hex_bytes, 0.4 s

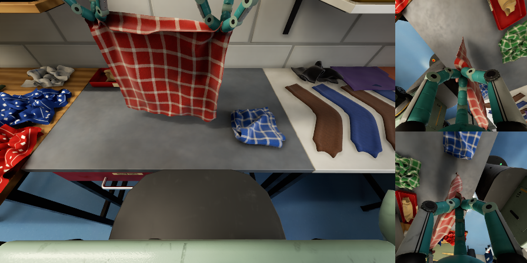R 46 87 313, 0 100 0, -27 0 -96, 3, tips 0 -11 143, 5 4 142, -11 2 143. L -213 87 378, -6 100 1, 5 -1 100, 3, tips 0 9 143, 4 -7 143, -12 -2 144. Base. Head 0 52. Camera 1203, 0 79 62, 100 0 0

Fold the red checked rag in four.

7EF7FF8087E780D820E198008008008008008008008008007F98037FD800800800D9E800800800800800800800800800800800800800800
